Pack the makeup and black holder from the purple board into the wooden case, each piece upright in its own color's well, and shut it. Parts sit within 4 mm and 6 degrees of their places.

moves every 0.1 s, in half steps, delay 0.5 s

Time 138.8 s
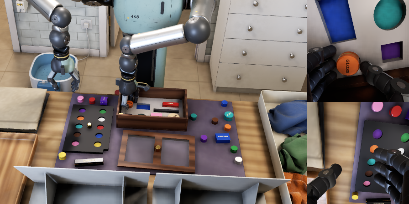C541 R422788600500600500598500518049t500465645i523533646m500533646r477533646e373693649 L488821611500600500469500405041t500515644i523459647m500456647r477459647e551714601

Li500499501
hold
Li500499500
Li500499499r500499499
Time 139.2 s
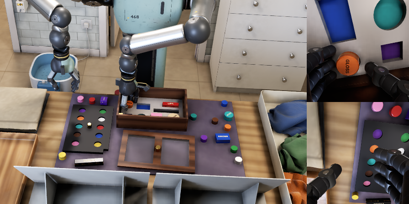C541 R422788600500600500598500518049t500465645i523533646m500533646r477533646e373693649 L488821611500600500469500405042t500518643i523459647m500458646r477459647e551714601

L502496503e498492501
L504474502i500501500r500499500
L510450500498498501500t500505500i500499500m500498500r500498500
L534440499500494500500t500513501i500495500m500495500r500495500
L562442496500490500500t500520501i500491500m500492500r500492500
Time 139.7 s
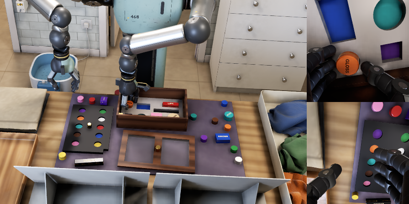C541 R422788600500600500598500518049t500465645i523533646m500533646r477533646e373693649 L488821611500600500469501405038t500513644i523458647m500458646r477458647e551714601

L591448494500484500500t500524501i500489500m500490500r500489500
L611458494500480500500t500521500i500490500m500490500r500490500
L622468493500478500500i500494500m500494500r500494500e622472519
L622476493500476500500i500498500m500498500r500498500
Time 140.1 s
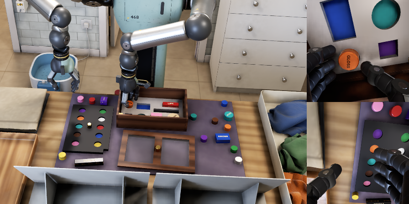C541 R422788600501600500598499518049t500465645i523533646m500533646r477533646e373693649 L488815611500600500470500405039t500514644i523458647m500458646r477457647e553710601

L625482494499476498500t500504500i500501500m500501500r500501500
L625488494500478497500i500502499m500502500r500502499
L625492494502476499500i500503499m500503500r500503499
L625498494500476500500i500503500m500503500r500503500e617502570
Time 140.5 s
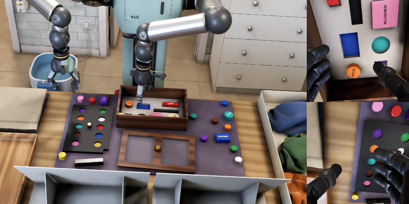C541 R423788600501600500598499518049t500465645i523533646m500533646r477533646e373693649 L509803610500600500483500401075t500539645i523446647m500446647r477446647e580701603

L625502494499476498500i500503500m500503500r500503500
L624504495500478497500i500503500m500503500r500503500
L624510495500478497500i500503500m500503500r500503500
L625516494499476498500i500503500m500503500r500503500
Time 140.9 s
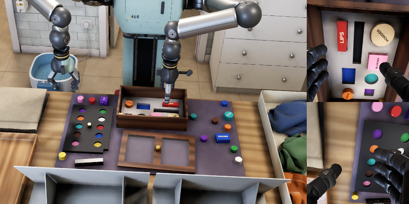C541 R423788600501600500598499518049t500465645i523533646m500533646r477533646e373693649 L533800608500600500498500400080t500543645i523446647m500446646r477446647e600700610

L620522493500476500500i500503500m500503500r500503500e568530587
L618528494500478500500i500503500m500503500r500503500
L601538494499482498500i500503500m500504500r500503500
L585546496499484498500i500503500r500503500
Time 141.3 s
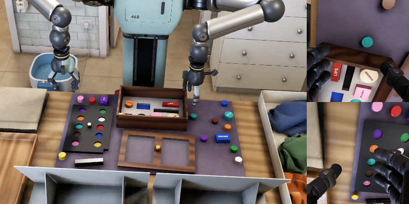C541 R423787600501600500598499518049t500465645i523533646m500533646r477533646e373693649 L563801607500600500518500402077t500544645i523450646m500450646r477450646e630704632

L556546498499488498500i500503500m500503500r500503500
L529540498499494498500m500503500r500503500
L510524500i500502500
L501508502
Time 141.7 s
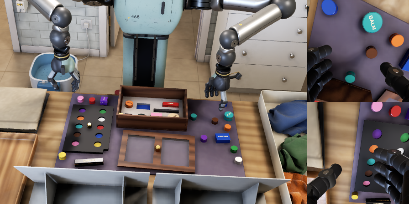C541 R423787600500600500598500518049t500465645i523533646m500533646r477533646e373693649 L587805606499600500533500406074t500544645i523453646m500452646r477452646e641710648

hold
hold
hold
hold
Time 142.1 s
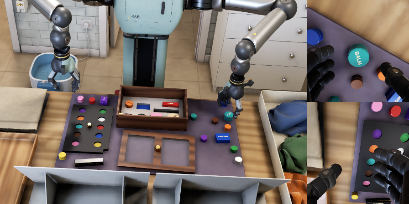C541 R423787600500600500598500518049t500465645i523533646m500533646r477533646e373693649 L600816605500600500541500409070t500544645i523456646m500456646r477456646e646717655

L498498501
L496498501
hold
hold
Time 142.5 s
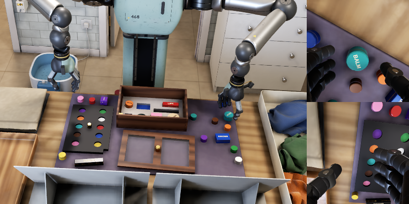C541 R423787600500600500598500518049t500465645i523533646m500533646r477533646e373693649 L600817605500600500541500409069t500544645i523457646m500457646r477457646e646717655

hold
L500504503t500497500i500504500m500504500r500504500
L500512503t500493500i500507500m500507500r500507500
L500518503t500490500i500505500m500505500r500510500
L498518501t500495500i500505500m500505500r500505500
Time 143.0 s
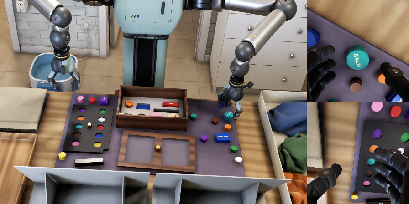C541 R423787600500600500598500518049t500465645i523533646m500533646r477533646e373693649 L600817605500600500541500409069t500544645i523457646m500457646r477457646e645716655

L500516503t500495500i500505500m500505500r500505500
L500510503500498500500t500497500i500505500m500505500r500503500
L500504503t500496499i500501500m500501500r500502500
L500500500500500500500t500489498i500504500m500504500r500505500
Lt500498500i500501500m500501500r500501500
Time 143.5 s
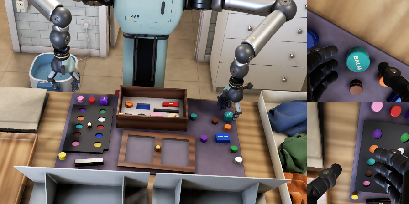C541 R423787600500600500598500518049t500465645i523533646m500533646r477533646e373693649 L600820605500600500541500409058t500538645i523462646m500462646r477464647e645718654

Lt500501500i500501500m500501500
Lt500496501i500508500m500508500r500507500
Lr500507500
hold
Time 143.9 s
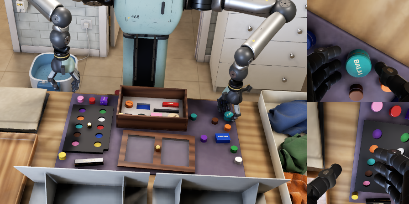C541 R423787600500600500598500518049t500465645i523533646m500533646r477533646e373693649 L600822605500600500542500409050t500534645i523466646m500466646r477467647e645718653

hold
Lt500496499m500505499
Lt500494499m500507499
Lt500493498m500509499
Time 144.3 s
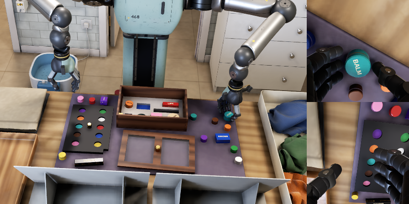C541 R423787600500600500598500518049t500465645i523533646m500533646r477533646e373693649 L600822605500600500542500409038t500529645i523473647m500473647r477473647e645718653

Lt500492498m500510498
Lt500491498m500511498
L500500503m500513497
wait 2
L497474502
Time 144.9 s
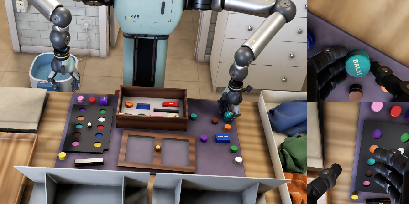C541 R423787600500600500598500518049t500465645i523533646m500533646r477533646e373693649 L600822605500600500542500409035t500527645i523476646m500474647r477475647e645718653

L487448502500498500500
L459436498500494500500
L429434496500490500500
L405442494500486500500
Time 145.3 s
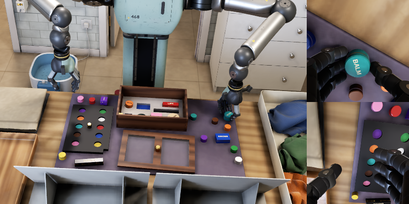C541 R423787600500600500598500518049t500465645i523533646m500533646r477533646e373693649 L600822605500600500542500409035t500527645i523476646m500474647r477475647e645718653

L392456493502482499500e445460414
L382466493502482499500e427452402
L380474493500482500500e412444406
L378480494498480501500e408454414
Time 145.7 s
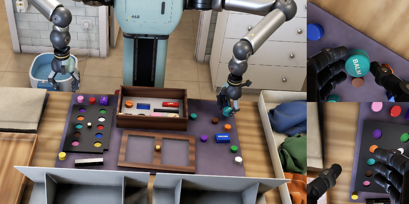C541 R423787600500600500598500518049t500465645i523533646m500533646r477533646e373693649 L594811605500600500544500410035t500526645i523476646m500474647r477475647e643714649

L379486496501480502500
L381494494501482502500
L380498493501482502500
L381504492498480501500e393502440
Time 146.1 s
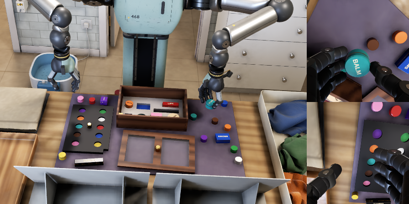C541 R423788599500600500598500518049t500465645i523533646m500533646r477533646e373693649 L570802602501600500555500417035t500526645i523476646m500474647r477475647e628703630

L380510493498480501500e386506448
L384518495500482500500e389518456
L386528495501482502500e388528464
L404540495500484503500
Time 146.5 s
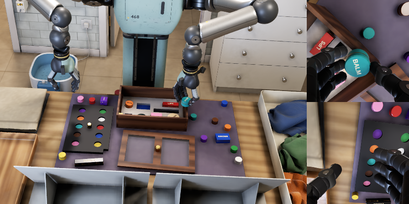C541 R423788600500600500598500518049t500465645i523533646m500533646r477533646e373693649 L544800600501600501566500425035t500526645i523476646m500474647r477475647e606700613

L428550497498488501500
L460552500498494501500
L486546501
L498528501
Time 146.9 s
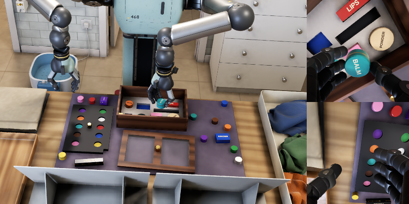C541 R422788600500600500598500518049t500465645i523533646m500533646r477533646e373693649 L517803598501600501576500436035t500526645i523476646m500474647r477475647e581703603

hold
hold
hold
hold
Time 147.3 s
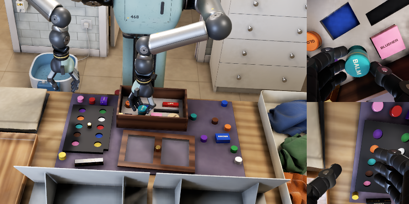C541 R422788600501600500598500518049t500465645i523533646m500533646r477533646e373693649 L503814597501600501581500441035t500526645i523476646m500474647r477475647e569712600

hold
L504498502
hold
hold
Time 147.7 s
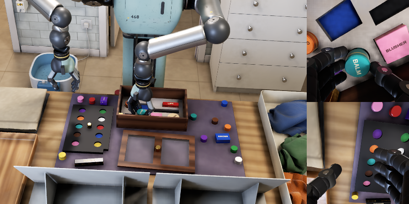C541 R423788600500600500598500518049t500465645i523533646m500533646r477533646e373693649 L503817597500600500581500441035t500526645i523476646m500474647r477475647e569713600

hold
L503502500
L503504500
L503508500
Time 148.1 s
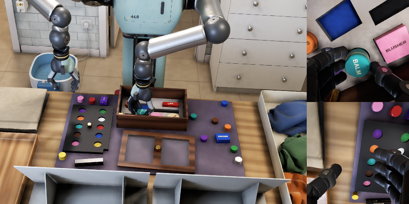C541 R423788600500600500598500518049t500465645i523533646m500533646r477533646e373693649 L503817597500600500581500441035t500526645i523476646m500474647r477475647e569713600

L503510500
L502510503
L502510503
hold
L501500502
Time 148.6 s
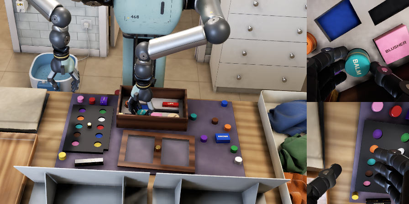C541 R422788600500600500598500518049t500465645i523533646m500533646r477533646e373693649 L503818597500600500581500441035t500526645i523476646m500474647r477475647e569713600

hold
hold
Lt500499500m500501500
Lt500499500m500501500
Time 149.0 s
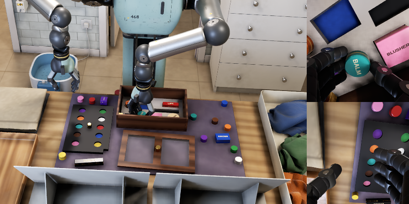C541 R422788600500600500598500518049t500465645i523533646m500533646r477533646e373693649 L504820597500600500581500441035t500526645i523476646m500474647r477475647e569715600

Lt500501500i500499500m500499500r500499500
hold
Lt500501500i500498500m500499500r500498500
Lt500501500i500498500r500498500
Lt500505500i500495500m500495500r500495500
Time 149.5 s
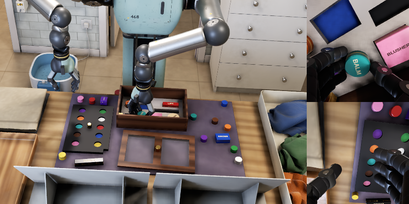C541 R422788600500600500598500518049t500465645i523533646m500533646r477533646e373693649 L504820597500600500581500441036t500527645i523476646m500473648r477475647e569715600

Lt500509499i500492500m500493499r500492500
Li500491500m500493499r500492500
Li500494500r500494500
Lt500503500
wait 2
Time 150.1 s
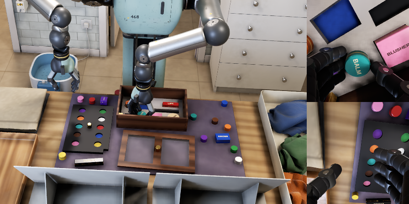C541 R422788600500600500598500518049t500465645i523533646m500533646r477533646e373693649 L504820597500600500581500441040t500529645i523473647m500471648r477473647e569715600

hold
hold
hold
L501496502
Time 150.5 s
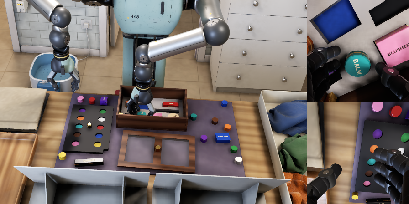C541 R422788600500600500598500518049t500465645i523533646m500533646r477533646e373693649 L504820597500600500581500441055t500537645i523465647m500464647r477465647e569715600

L501492502
L501480502
L504464502
L512448499500502500500
L525438494500506500500e527452510
L551438484500514500500
L580446477500522500500
L602458469500528500500
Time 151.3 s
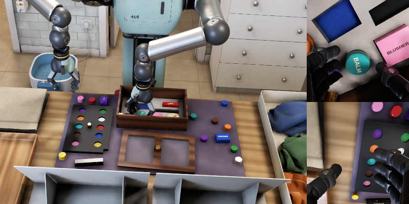C541 R422788600500600500598500518049t500465645i523533646m500533646r477533646e373693649 L503818597500600500581500441055t500537645i523465647m500464647r477465647e569714600

L611470464500532500500
L615480464500532500500e588476537
L615488464500532500500
L615494464500534500500
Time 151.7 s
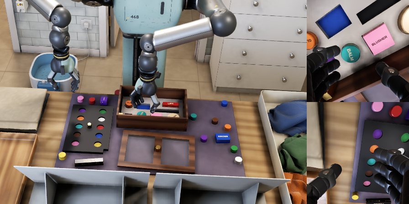C541 R422788600501600500598499518049t500465645i523533646m500533646r477533646e373693649 L511804594500600500576500435055t500537645i523465647m500464647r477465647e581702603

L617502462500534500500
L615510464500534500500
L615514464500532500500e551504534
L611522464499532498500
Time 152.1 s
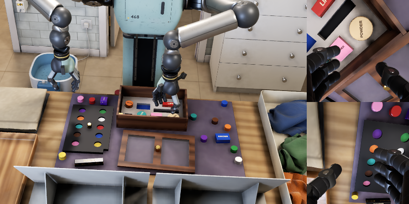C541 R423788600500600500598500518049t500465645i523533646m500533646r477533646e373693649 L535799586500600500559500420055t500537645i523465647m500464647r477465647e601698611

L606530465499532498500
L600540470500530500500e536538518
L585550474500524500500e527544510
L561554482499518498500e513540500
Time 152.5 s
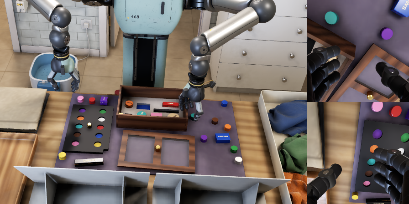C541 R423788600501600500598500518049t500465645i523533646m500533646r477533646e373693649 L561800578499600501537501407055t500537645i523465647m500464647r477465647e616699620

L533548490497510500500e505536496
L513532498497506500500e506534498
L503512500
L500502503500500500500
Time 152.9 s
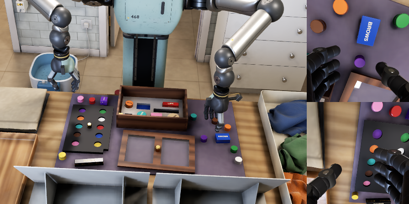C541 R423787600500600500598500518049t500465645i523533646m500533646r477533646e373693649 L583807571499600501516501401055t500537645i523465647m500464647r477465647e623705625

hold
hold
hold
hold
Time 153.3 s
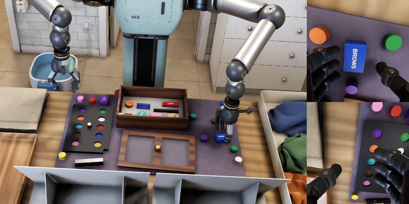C541 R423787599500600500598500518049t500465645i523533646m500533646r477533646e373693649 L590816569500600500508500400055t500537645i523465647m500464647r477465647e625711625

hold
L498498501
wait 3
Lt500489500i500497500m500498500r500498500
hold
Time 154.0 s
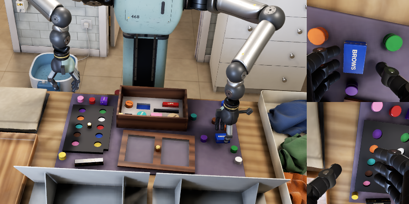C541 R423788600500600500598500518049t500465645i523533646m500533646r477533646e373693649 L590817569500600500509500400055t500537645i523465647m500464647r477465647e625711625

Li500498500r500498500
hold
hold
hold
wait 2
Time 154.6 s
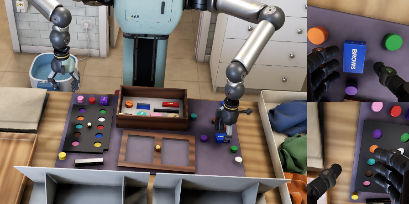C541 R423787600500600500598500518049t500465645i523533646m500533646r477533646e373693649 L590817569500600500509500400049t500530645i523463647m500463647r477463647e625711624

hold
L500506503
L500514503500502500500
L500518503
L500518503
L500518503
L498514501
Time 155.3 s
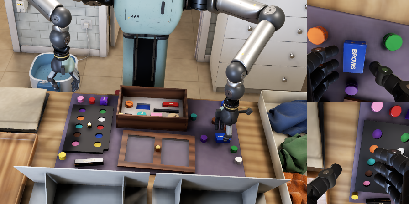C541 R423787600500600500598500518049t500465645i523533646m500533646r477533646e373693649 L590817569500600500509500400046t500527645i523463647m500463647r477463647e625712624

hold
hold
hold
Lt500491500i500506500m500506500r500506500
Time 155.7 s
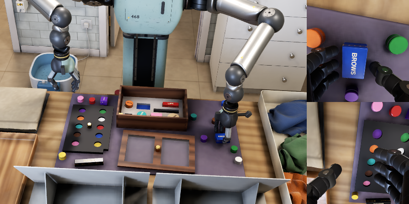C541 R423788600500600500598500518049t500465645i523533646m500533646r477533646e373693649 L590821569500600501508501400046t500527645i523463647m500463647r477463647e624713624

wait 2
Lm500503500
Lt500495499i500503500m500503500r500503500
Lt500493499i500505500m500504500r500505500
Lt500491498i500506500m500506499r500506500
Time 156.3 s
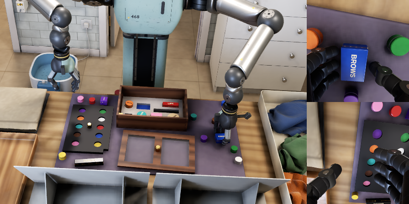C541 R423787600500600500598500518049t500465645i523533646m500533646r477533646e373693649 L589822569500600500508500400041t500523645i523465647m500465647r477465647e624714623

Lt500490497i500507499m500507498r500507499
Lt500488496i500508499m500508498r500508498
Lt500487495
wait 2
L500474503
L493446508
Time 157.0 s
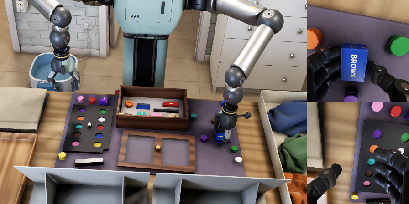C541 R423787600500600500598500518049t500465645i523533646m500533646r477533646e373693649 L589822569500600500508500400033t500520646i523468647m500468647r477468647e624714623

L472432516499502498500
L450434530
L424440542500502500500e486466495
L407452552500504500500e478470487
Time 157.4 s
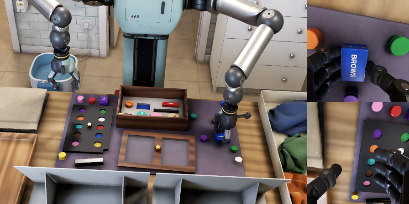C541 R423788600500600500598500518049t500465645i523533646m500533646r477533646e373693649 L589822569500600500508500400033t500519646i523468647m500468647r477468647e624714623

L399464556500504500500e468478477
L398472557500504500500e456482468
L393480558
L393488558501504502500
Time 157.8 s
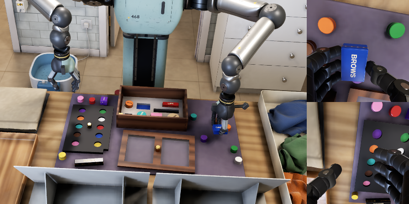C541 R423787600500600500598500518049t500465645i523533646m500533646r477533646e373693649 L581808573500600500507500400033t500519646i523468647m500468647r477469647e624706625

L394494559
L394498559501504502500e414478459
L393504560501504502500e400472460
L396510558500504500500e401490462
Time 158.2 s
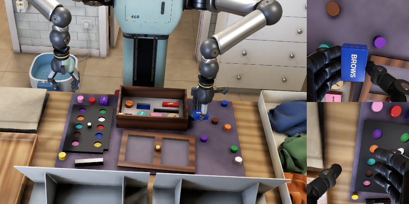C541 R423787600500600500598500518049t500465645i523533646m500533646r477533646e373693649 L559801585501600499504499400033t500519646i523468647m500468647r477469647e615702619

L397520560e397512462
L400530557501504502500e395526466
L415542546e405534474
L434552539
